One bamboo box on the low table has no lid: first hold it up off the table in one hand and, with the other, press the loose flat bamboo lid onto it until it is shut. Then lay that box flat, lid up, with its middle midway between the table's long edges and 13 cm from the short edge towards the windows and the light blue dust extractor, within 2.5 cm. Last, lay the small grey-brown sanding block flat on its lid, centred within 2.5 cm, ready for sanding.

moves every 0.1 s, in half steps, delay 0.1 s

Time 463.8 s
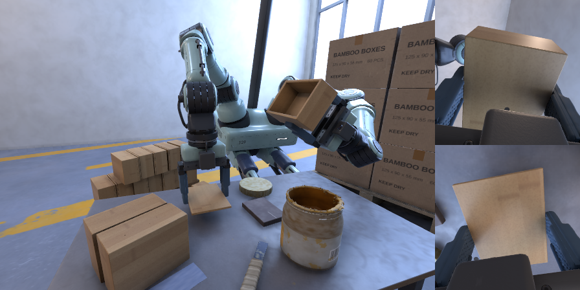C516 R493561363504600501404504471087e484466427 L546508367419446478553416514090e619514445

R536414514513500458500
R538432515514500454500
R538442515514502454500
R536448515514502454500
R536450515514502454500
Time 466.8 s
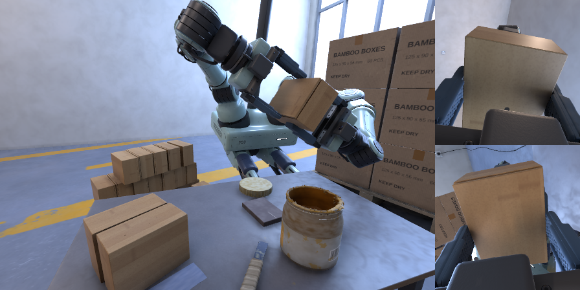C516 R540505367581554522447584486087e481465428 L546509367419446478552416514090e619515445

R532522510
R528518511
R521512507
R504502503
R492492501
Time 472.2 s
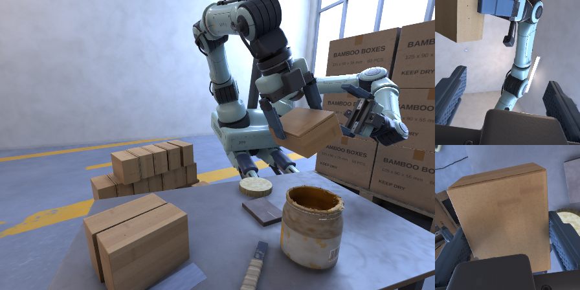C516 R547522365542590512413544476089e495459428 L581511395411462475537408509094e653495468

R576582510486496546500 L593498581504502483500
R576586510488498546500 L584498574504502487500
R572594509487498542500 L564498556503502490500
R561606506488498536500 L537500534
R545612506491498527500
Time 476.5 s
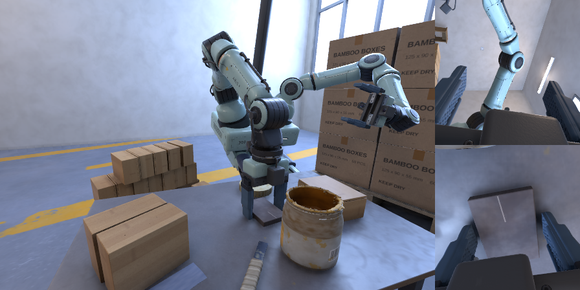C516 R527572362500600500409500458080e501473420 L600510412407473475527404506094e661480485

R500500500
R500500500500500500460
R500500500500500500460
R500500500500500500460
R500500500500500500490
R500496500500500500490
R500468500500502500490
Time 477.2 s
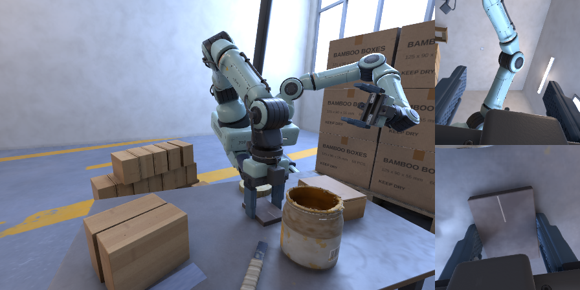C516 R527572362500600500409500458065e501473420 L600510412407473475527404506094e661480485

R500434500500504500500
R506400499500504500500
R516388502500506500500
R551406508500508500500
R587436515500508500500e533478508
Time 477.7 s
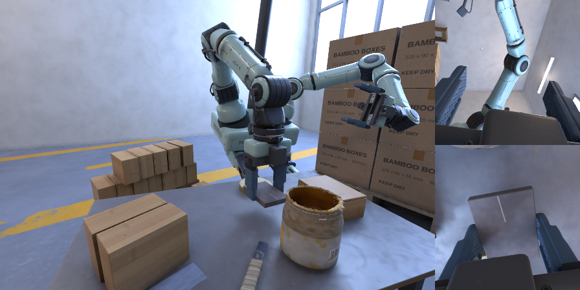C516 R527560362500600500409500460065e501465423 L600510412407473475527404506094e661480485

R615468519500508500500
R628488520500508500500
R630498520500508500500
R628506520500508500500
R613520518500508500500
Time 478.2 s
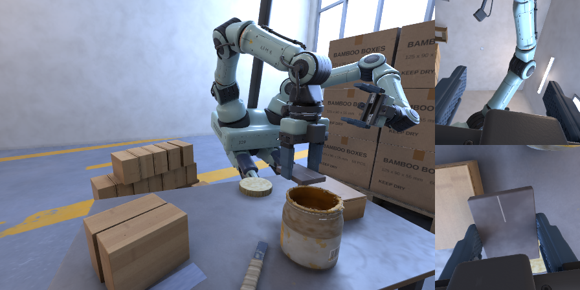C516 R551550365500600500406500466065e512464423 L600510412407473475527404506094e661480485

R593536516500508500500
R558544511
R527542505
hold
R500514500500500500520
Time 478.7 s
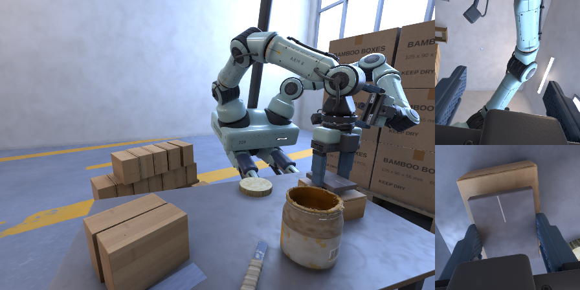C516 R568555368500600500404500470065e524471422 L600510412407473475527404506094e661480485

R500504500
hold
hold
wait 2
R500470500500500500509
R499438504
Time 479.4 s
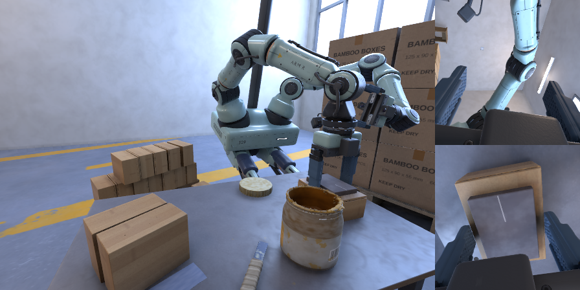C516 R569558368500600500404500470085e524472422 L600510412407473475527404506094e661480485

R496406513
R493394523
R490396530
R492410531
R493442523
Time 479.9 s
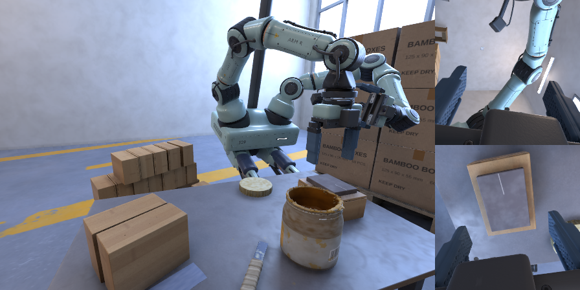C516 R568540371500600500404500470094e521461426 L600510412407473475527404506094e661480485

hold
hold
hold
hold
hold
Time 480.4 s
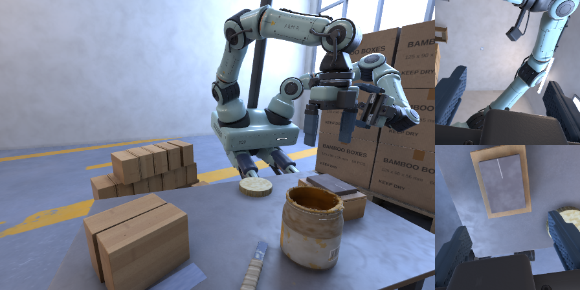C516 R567533374500600500404500470094e519456429 L600510412407473475527404506094e661480485

hold
hold
hold
hold
hold
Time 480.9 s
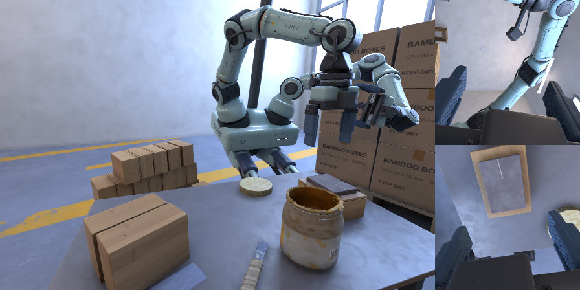C516 R567533374500600500404500470094e519456429 L600510412407473475527404506094e661480485

done
